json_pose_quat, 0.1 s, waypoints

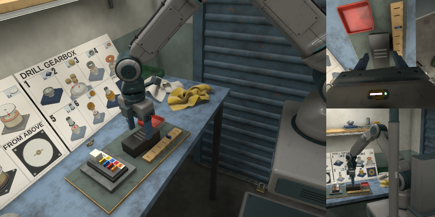R 563 194 74, -1 -1 -100, -96 28 0, 70. Base. Camera 197 680 557, 41 -72 -56, -89 -45 -7
{"arm": {"position": [0.563, 0.194, 0.074], "rotation": [0.004, 0.602, -0.798, 0.000], "gripper": 0.070}, "base": [0.000, 0.000, 0.000]}

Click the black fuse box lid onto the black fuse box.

{"arm": {"position": [0.564, 0.194, 0.054], "rotation": [0.004, 0.601, -0.799, 0.000]}}
